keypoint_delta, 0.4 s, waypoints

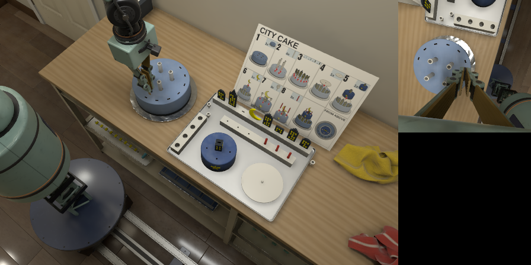R -201 872 659, 2 100 1, -54 2 -84, 4. Base. Camera 1044, -2 88 47, 100 3 0

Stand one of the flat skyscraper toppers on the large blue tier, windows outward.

R498507500499501504494500496 B500500500
